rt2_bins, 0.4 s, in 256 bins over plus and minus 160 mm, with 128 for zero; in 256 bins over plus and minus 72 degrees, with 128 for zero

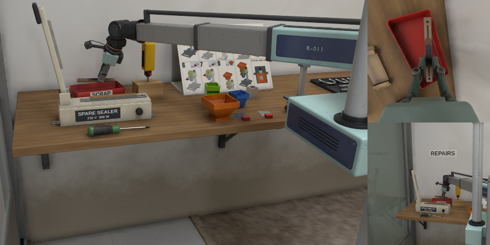R 893 600 837, 38 29 -88, 92 -18 34, 15. Base. Camera -733 817 1296, 88 -31 -37, -32 -95 3

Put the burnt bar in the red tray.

0 128 128 100 128 128 128 224 128 128 128
